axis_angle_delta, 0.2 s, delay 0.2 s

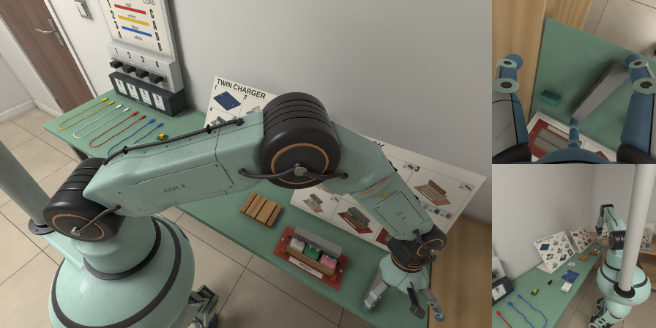R 263 -623 875, -6 -30 -95, 18 93 -31, 142, tips 0 -88 143, 76 43 144, -76 43 144. Base. Camera -80 -356 1537, 59 33 -73, 50 -86 2

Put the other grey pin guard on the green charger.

position: 0.0 0.0 0.0; gripper: 13.6; thumb: 0.0 0.5 0.2; index: -0.8 -0.4 0.4; middle: 0.9 -0.5 0.4
base: 0.0 0.0 0.0
